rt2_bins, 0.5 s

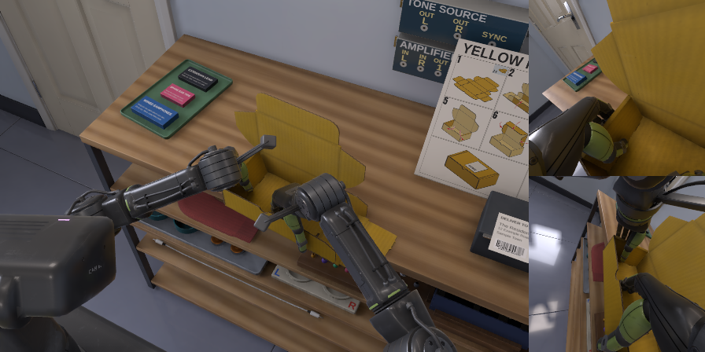R 501 -52 800, -2 -5 -100, 59 81 -5, 96, tips 16 -8 123, 21 105 125, 4 107 125, -13 107 122, -28 104 102. L 565 89 807, 24 -19 -95, -61 -79 1, 29, tips 16 -27 124, 21 -72 125, 4 -69 124, -12 -68 122, -27 -70 109. Base. Camera -51 -345 1704, 55 34 -76, 47 -88 -6

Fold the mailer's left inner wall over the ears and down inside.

0 128 128 128 128 128 128 2 128 128 128 128 128 128 128 128 128 128 128 128 128 128 128 126 130 134 109 142 127 236 129 122 126 127 133 127 128 131 127 128 130 128 128 131 128 128 128 128
